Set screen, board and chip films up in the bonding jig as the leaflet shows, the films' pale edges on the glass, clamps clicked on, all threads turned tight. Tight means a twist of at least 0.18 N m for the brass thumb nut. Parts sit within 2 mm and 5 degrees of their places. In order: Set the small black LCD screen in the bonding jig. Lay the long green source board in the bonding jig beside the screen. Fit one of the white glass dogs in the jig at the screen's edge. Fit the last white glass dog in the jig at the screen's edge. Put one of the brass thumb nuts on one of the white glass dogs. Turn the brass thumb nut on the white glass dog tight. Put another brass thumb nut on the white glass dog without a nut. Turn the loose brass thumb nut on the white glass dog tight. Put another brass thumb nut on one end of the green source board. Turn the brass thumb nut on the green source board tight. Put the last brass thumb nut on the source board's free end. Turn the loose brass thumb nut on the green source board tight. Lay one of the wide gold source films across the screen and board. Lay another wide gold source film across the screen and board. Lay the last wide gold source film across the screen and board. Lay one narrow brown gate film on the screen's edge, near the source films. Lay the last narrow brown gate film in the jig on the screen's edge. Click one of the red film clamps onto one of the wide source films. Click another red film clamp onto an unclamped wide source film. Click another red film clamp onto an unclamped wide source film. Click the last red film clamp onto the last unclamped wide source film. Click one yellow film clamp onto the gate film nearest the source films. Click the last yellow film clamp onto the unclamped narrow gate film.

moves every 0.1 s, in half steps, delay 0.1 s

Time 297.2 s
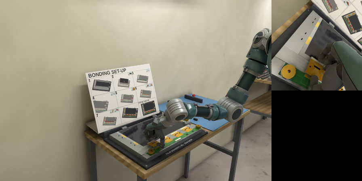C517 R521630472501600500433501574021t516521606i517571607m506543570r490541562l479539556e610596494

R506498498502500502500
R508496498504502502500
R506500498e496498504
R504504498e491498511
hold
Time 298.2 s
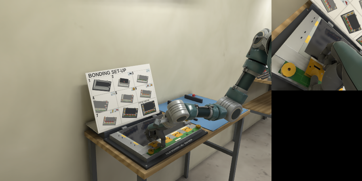C517 R522631472501600502434499575021t516521606i517571607m506543570r490541562l479539556e609596495

R502502496
R500504498500500500500
R502504500
R502502500
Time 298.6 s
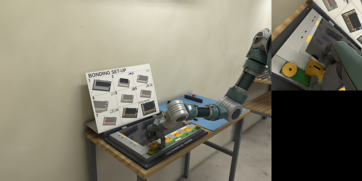C517 R522632472501600501434500575021t516521606i517571607m506543570r490541562l479539556e609596495

R502502498
R502502498
hold
hold
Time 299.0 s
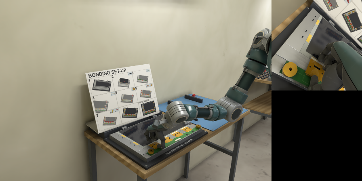C517 R522632472501600501434500575021t516521606i517571607m506543570r490541562l479539556e609596495

Ri500499500
Ri500499500
Rt500499500i500501500
Rt500498500i500502500
Rt500497500i500503500
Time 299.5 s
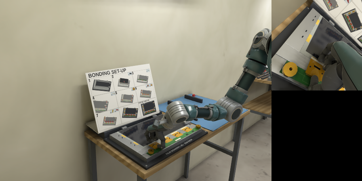C517 R522632472501600501434500575022t516521606i517572608m506543570r490541562l479539556e609596495

Rt499496501i499504500
Rt500497500m500500502r500500502l500500502
Rm500500503r500499503
Ri500501500m500500503r500499503
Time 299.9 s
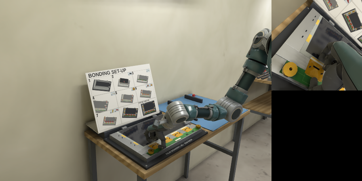C517 R522632472501600501434500575028t516517607i516576608m506543571r490541563l479539557e609596495

Rm500500502r500500502l500500502
Rm500500502r500500501
Rr500500501
hold
R502484500t500505500i500495500
R504458500t500507499i501493498m500500499r500500499l501500499
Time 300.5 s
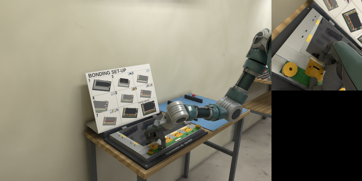C517 R522632472501600501434500575028t516517607i516577608m506543574r490540566l478539559e609596495

R513438509498492500500t500501500i500499500m500501500r500500501l501500500
R528432528496480502500t500502499i500497499r500499500
R543448547496470502500t501511497i502488496m500500498r500500498l500500498e535514574
R552472557494464502500t500501500i500500501m500499500r500501500l500500501e546512599
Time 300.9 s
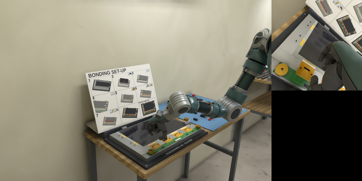C517 R524621475501600500430501571022t516521606i517572607m506544574r490540566l479539559e611597499

R554492559494460500500m500500501r500500501l500500501e557508607
R554498557494460502500r500500501e565504604
R553500555494460502500
R556500557492460502500
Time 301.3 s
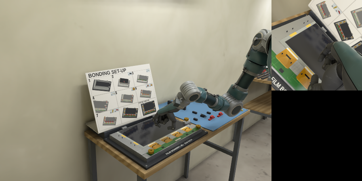C517 R535618487500600496413502549020t516523606i517572608m506544574r490540566l479539560e622598520

R556498559492460502500
R554498559494460502500
R554500557494460502500
R554500557494460502500
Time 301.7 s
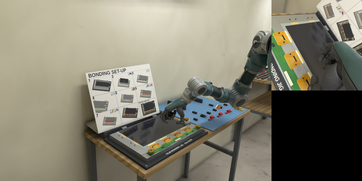C517 R546618499500600490402502522021t516522606i517572608m506544575r490540566l479539560e638594540

R554500557492460500500
R554500557492460500500
R554500557492460500500
R554498557494460498500
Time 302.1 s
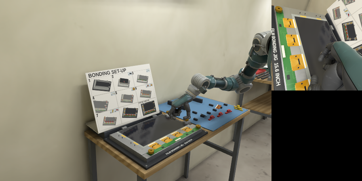C517 R557618511502599486400501493021t516522606i517572608m506544575r490540566l479539560e652579560

R552498557494460498500
R552500555494460496500
R552500555494462494500
R552500555494462494500
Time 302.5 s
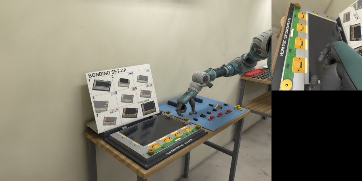C517 R569618523508598483407501464021t516522606i517572608m506544575r490540566l479539560e660555576

R552500555494460494500
R552500555496460494500
R552500555496460494500
R553500555494458494500
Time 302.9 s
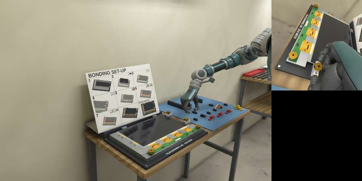C517 R579618536516597482420503440021t516522606i517572608m506544575r490540566l479539560e664545580

R553500555494458494500
R553500555496458494500
R553500555496460494500e500506498
R552500555496460494500
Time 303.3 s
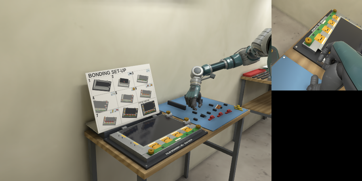C517 R591618548525596484441502419021t516522606i517572608m506544575r490540566l479539560e667545579

R552500555496460494500
R552500555498458492500e486500503
R553502555500458492500e486506501
R553502555502460492500
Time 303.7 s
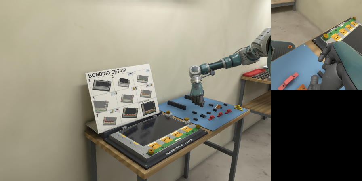C517 R602618560532594489466500406021t516522606i517572608m506544575r490540566l479539560e666546579

R553500555502460492500
R551500553503460492500
R551500553503458492500
R551500553503460490500
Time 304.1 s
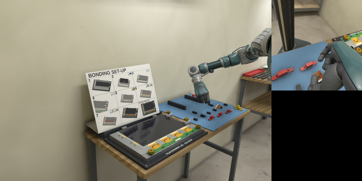C517 R613618572538592499494502400021t516522606i517572608m506544575r490540566l479539560e664543580

R553500555503460490500
R553500555503460492500
R553500553502460492500
R553498553502460492500
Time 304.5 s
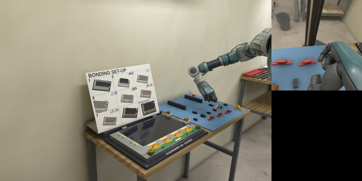C517 R624618584542590512523502403021t516522606i517572608m506544575r490540566l479539560e663540581

R553500553503460492500e510494499
R553500553504460494500e516498497
R551512551504462494500
R551532549503462492500
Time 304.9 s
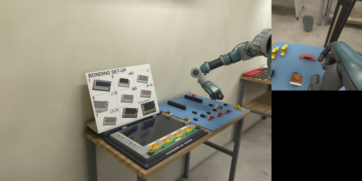C517 R635618596541588525550502413021t516522606i517572608m506544575r490540566l479539560e666538581

R538546538502470494500e492514498
R519550519e490530495
R504540504502496500500e486526497
R500518498502498500500
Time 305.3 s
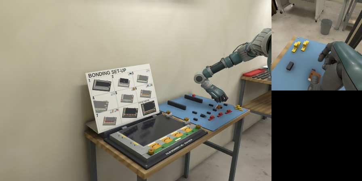C517 R643627605538586534566500425021t516522606i517572608m506544575r490540566l479539560e665540581

R500502498
hold
hold
hold
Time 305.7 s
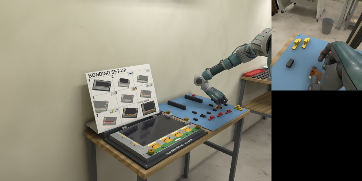C517 R643629605538586535567500426021t516522606i517572608m506544575r490540566l479539560e664541581

hold
R500500496
R500500494
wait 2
R500498498
R500500500
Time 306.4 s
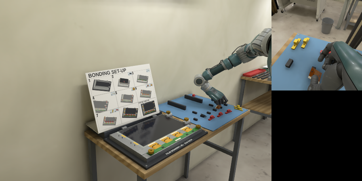C517 R643629605538586535567500426021t516522606i517572608m506544575r490540566l479539560e664541580

R502508504
R506518508
R506522508502500498500
R504520506
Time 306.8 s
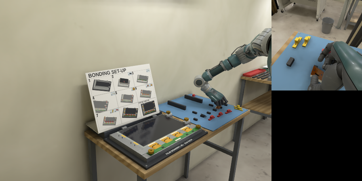C517 R644632606538586535567500426021t516522606i517572608m506544575r490540566l479539560e663542580

R500518504
R500518500
hold
hold
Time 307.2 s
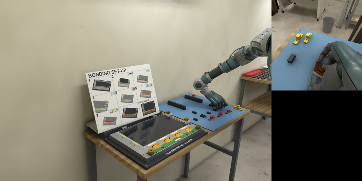C517 R644636607539585535567500426021t516522606i517572608m506544575r490540566l479539560e661545580

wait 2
Rt500502500i500497500
Rt501505500i501495500
Ri501495500
Ri501495500
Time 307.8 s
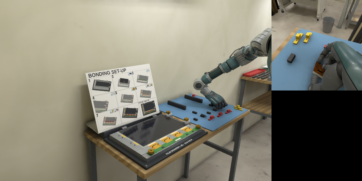C517 R644636607539585535567500426018t517524606i517570608m506544575r490540566l479539560e661545580

Ri500496500
Ri500499500
Rt500499500i500498499m500500499r500500499l500500499
Rm500500497r500500497l500500498
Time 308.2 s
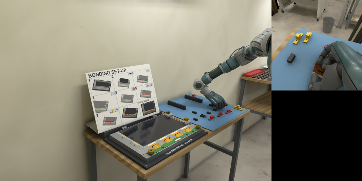C517 R644636607539585535567500426014t517526606i517566608m506544575r490540566l479539560e661545580

Rt500502499i500497499l500500497
Rm500500497r500500497
Rm500500497r500501498
Rt500501499l500501499
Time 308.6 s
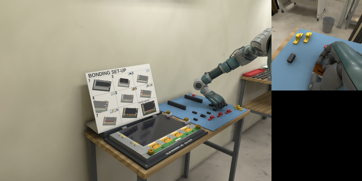C517 R644636607539585535567500426013t517526606i517565608m506544571r490540563l479539557e661545580

hold
hold
hold
R502488498
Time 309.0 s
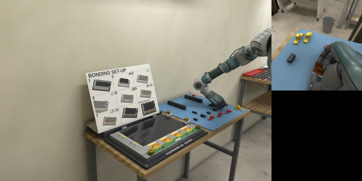C517 R644636607539585535567500426013t517526606i517566608m506544569r490541562l478540556e661545580

R502476498
R500472498
R500476498
R500484498
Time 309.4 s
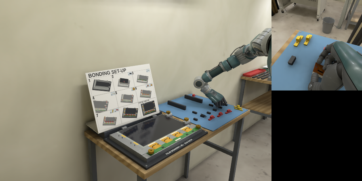C517 R644633607539585535567500426013t517526606i517566608m506544569r490541562l478540556e662543581

hold
hold
hold
Re504510496
R502498498e517536485
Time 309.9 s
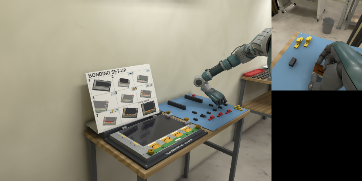C517 R644631607539585535567500426013t517526606i517566608m506544569r490541562l478540556e663542581

Re526556474
Re526564468
Re520562467
Re514562465
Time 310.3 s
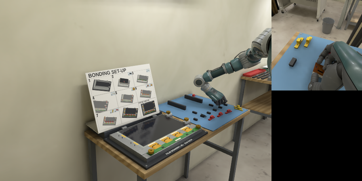C517 R644631607539585535567500426013t517526606i517566608m506544569r490541562l478540556e668551576

Re506544474
hold
hold
hold
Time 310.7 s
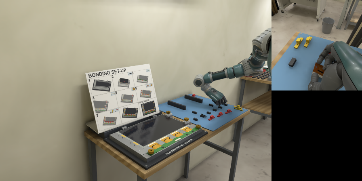C517 R644631607539585535567500426013t517526606i517566608m506544569r490541562l478540556e670560571

R500472498502500500500e503474514
R494446492502502500500e505450524
R472436472498508504500e496444528
R449446449496516506500e480450529
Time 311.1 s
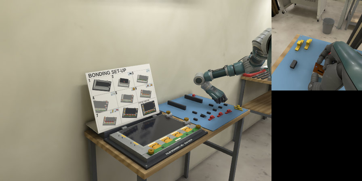C517 R643626607539585536567501426013t517526606i517566608m506544569r490541562l478540556e671555573

R430466432497522508500e458458531
R419486425497526508500e446460529
R415496421497526508500e436458528
R415500421495526508500e431462524
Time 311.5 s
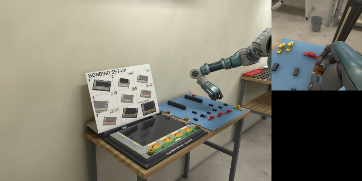C517 R630618594539588529556503417013t517526606i517566608m506544569r490541562l478540556e665545579

R417500421495528510500e435466518
R417500421495528510500e441478512
R417498421497528510500
R417498421497528510500
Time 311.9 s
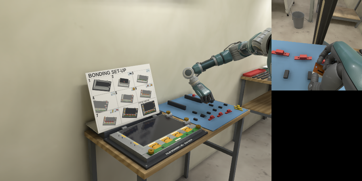C517 R613619578538590519539503408013t517526606i517566608m506544569r490541562l478540556e652538583

R417498421495528512500
R417500421495528512500
R417500421497528510500
R419500423497526510500
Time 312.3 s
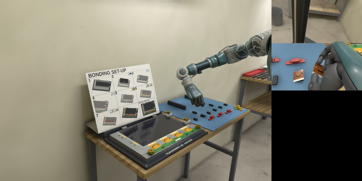C517 R595618562535593510521503402013t517526606i517566608m506544569r490541562l478540556e645545582

R419500423497526510500
R419500421497526510500
R419498421497526510500
R421498421499526510500
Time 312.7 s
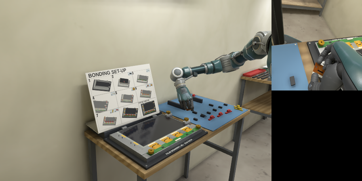C517 R577619545530595502502502400013t517526606i517566608m506544569r490541562l478540556e637558576

R421498423503526512500
R421500421503526512500
R421498421503526510500
R421498421503528510500
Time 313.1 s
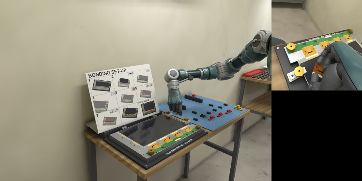C517 R560619529523597498483502401013t517526606i517566608m506544569r490541562l478540556e629567569

R421498421505528510500
R423500421505526510500
R421500421505526510500
R421500421503526510500
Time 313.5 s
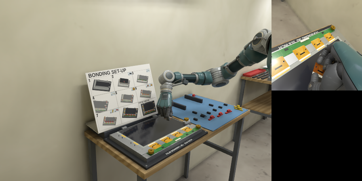C517 R542619513517598497464503407013t517526606i517566608m506544569r490541562l478540556e618574559

R423498421503526512500
R423498423505526512500
R421498421505526510500
R421500421505526510500
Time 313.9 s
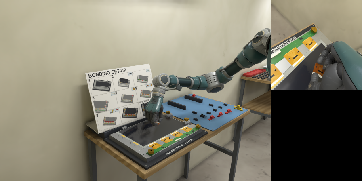C517 R525619497510599497447503415013t517526606i517566608m506544569r490541562l478540556e607578548

R421502421505526510500
R423506423505526510500
R432524432503524510500
R446544443502518508500
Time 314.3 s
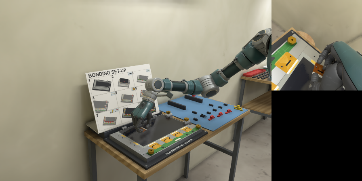C517 R507620480504600499432502426013t517526606i517566608m506544569r490541562l478540556e595579533

R470556468502512506500
R489550487
R502534500
hold
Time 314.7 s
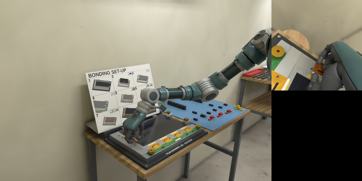C517 R499629472500600500426500433013t517526606i517566608m506544569r490541562l478540556e591581522

hold
hold
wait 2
R504498500
hold
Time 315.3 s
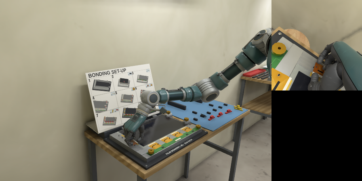C517 R499631473500600500426500433013t517526606i517566608m506544569r490541562l478540556e591581522

hold
hold
R502498500496502494500
R502498498491504489500
R502496496489506487500
